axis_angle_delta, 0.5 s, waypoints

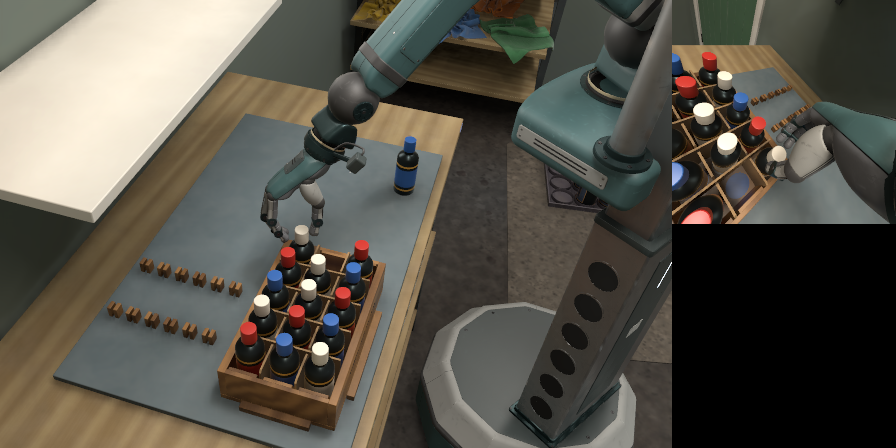R 211 606 947, -24 -1 -97, 56 82 -15, 33, tips 15 23 124, 21 70 125, 4 71 125. Base. Camera -409 1058 1690, 55 -47 -69, -62 -78 4

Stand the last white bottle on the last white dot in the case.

position: -0.3 -0.4 -0.1; rotation: 0.84 -0.44 0.32 8.3; gripper: 1.7; thumb: 0.0 0.8 0.0; index: 0.0 -0.9 0.0; middle: 0.0 -0.9 0.0
base: 0.0 0.0 0.0
